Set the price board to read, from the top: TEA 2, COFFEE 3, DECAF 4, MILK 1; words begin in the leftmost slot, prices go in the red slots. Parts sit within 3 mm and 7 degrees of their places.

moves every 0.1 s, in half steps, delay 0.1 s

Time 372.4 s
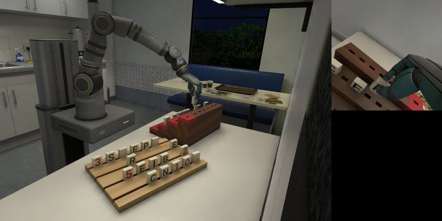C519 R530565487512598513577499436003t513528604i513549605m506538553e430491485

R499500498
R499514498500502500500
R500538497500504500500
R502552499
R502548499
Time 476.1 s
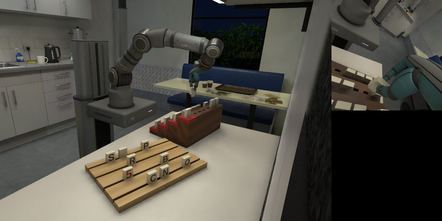C519 R529561503499600501444499583003t513528604i513549605m505538553e472508502

R509582547500450500500
R506564530500466500500
R503538515
hold
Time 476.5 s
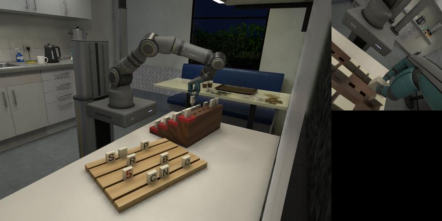C519 R531573509498600501425498566003t513528604i513549605m505538553e477511503

hold
hold
hold
R500522500499502498500
R500544500496506498500
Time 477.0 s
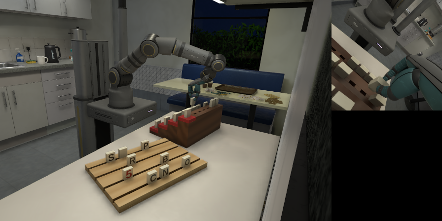C519 R531574510499600501425499566003t513528604i513549605m505538553e477512503

R500552500
R500542500
R500526500
R499518498
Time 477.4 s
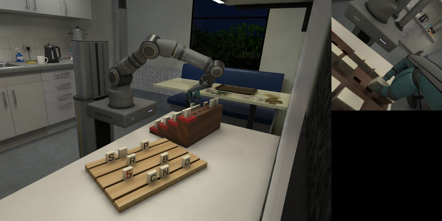C519 R531582510499600499427500568003t513528604i513549605m505538553e478513502

R499512498
R499512498
hold
hold
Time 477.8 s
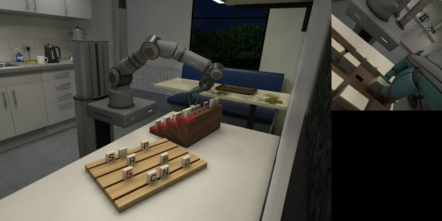C519 R531584510499600499427500568003t513528604i513549605m505538553e478514502

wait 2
R499504498
R499510498
R500512500
R498508501t501506498i500496499
